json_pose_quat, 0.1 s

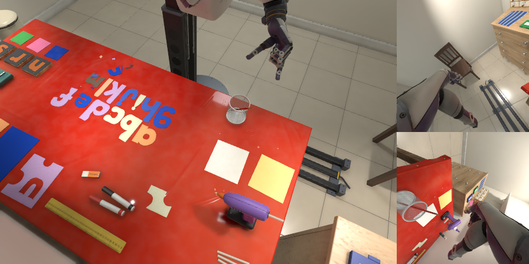R 407 -337 266, -19 -87 -46, 95 -5 -30, 70, tips 15 -12 123, 15 103 125, 6 43 74, -10 40 65, -21 39 59. L 623 -49 464, 0 0 -100, -100 0 0, 96, tips 15 12 123, 21 -106 124, 4 -106 125, -13 -107 122, -28 -104 102. Base. Camera 463 -912 767, -23 45 -87, 89 47 1
{"right": {"position": [0.407, -0.337, 0.266], "rotation": [0.254, 0.564, 0.641, -0.454], "gripper": 0.070, "thumb": [0.015, -0.012, 0.123], "index": [0.015, 0.103, 0.125], "middle": [0.006, 0.043, 0.074], "ring": [-0.010, 0.040, 0.065], "little": [-0.021, 0.039, 0.059]}, "left": {"position": [0.623, -0.049, 0.464], "rotation": [0.000, 0.707, -0.707, 0.000], "gripper": 0.096, "thumb": [0.015, 0.012, 0.123], "index": [0.021, -0.106, 0.124], "middle": [0.004, -0.106, 0.125], "ring": [-0.013, -0.107, 0.122], "little": [-0.028, -0.104, 0.102]}, "base": [0.000, 0.000, 0.000]}

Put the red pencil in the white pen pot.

{"right": {"position": [0.408, -0.331, 0.284], "rotation": [0.253, 0.564, 0.640, -0.456], "index": [0.015, 0.106, 0.123]}, "left": {"position": [0.623, -0.050, 0.464]}}
